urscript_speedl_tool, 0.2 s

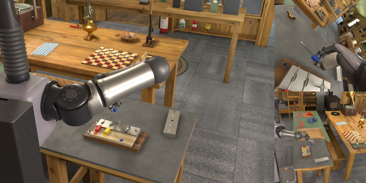R -83 727 1131, 0 100 1, 53 -1 85, 9, tips 12 27 104, 20 50 105, 5 49 105, -8 35 47. Base. Camera 816, 2 49 87, 100 -3 0

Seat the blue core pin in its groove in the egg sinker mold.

speedl(in_tool([-0.123, -0.065, -0.061, 0.04, 0.00, 1.30]), a=5)
rq_move(255)
set_thumb([0.000, 0.000, 0.000])
set_index([0.000, 0.000, 0.000])
set_middle([0.000, 0.000, 0.000])
set_ring([0.000, 0.000, 0.000])
set_base([0.000, 0.000, 0.00])
